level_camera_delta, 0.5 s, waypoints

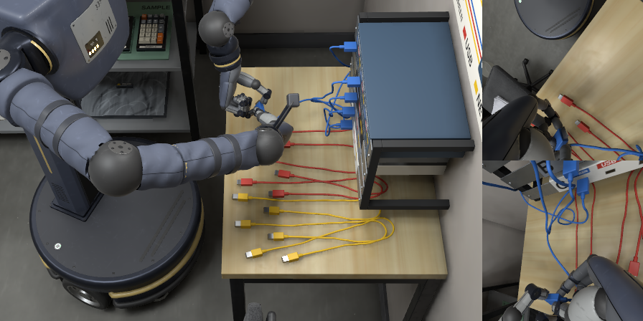R 9 1293 975, -45 34 82, 71 70 10, 0, tips 15 38 124, 16 57 126, 6 44 68, -10 40 60, -21 40 54. L 12 1300 989, 78 52 -35, 59 -80 13, 13, tips 18 -27 107, 18 -65 108, 6 -45 63, -11 -43 56, -22 -41 51. Camera 1394, -2 84 55, 100 3 0

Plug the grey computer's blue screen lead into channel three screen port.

R500500500t504535482i507465480m500500496r500501497l500502497 L470481514501499501505t499504500i499494500m500502511r500500508l500501507
